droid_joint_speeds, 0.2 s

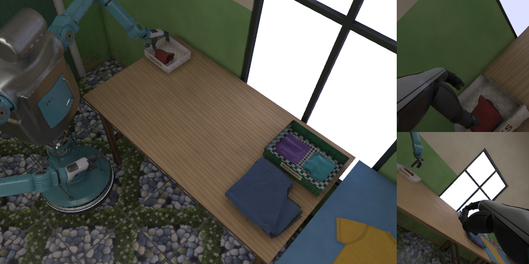R joints 23 80 -35 121 125 -16 -57, 445 -230 213, 34 42 -84, 52 65 55, 0, tips 33 78 94, 29 110 122, 6 40 64. L joints 20 103 -52 107 25 -52 116, 368 659 148, 12 21 -97, -48 -84 -25, 78, tips 15 0 125, 21 -93 126, 4 -93 126. Torso joints 322. Base. Camera 1068 -790 1538, -17 55 -82, 94 34 3

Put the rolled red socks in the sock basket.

[0.00, 0.00, 0.00, 0.00, 0.00, 0.00, 0.00, 1.00, 0.000, 0.000, 0.000, 0.000, 0.000, 0.000, 0.000, 0.000, 0.000, 0.01, 0.01, 0.02, 0.05, 0.00, -0.02, -0.03, 0.19, 0.000, 0.000, 0.000, 0.000, 0.000, 0.000, 0.000, 0.000, 0.000, 0.000, 0.000, 0.000, 0.00]
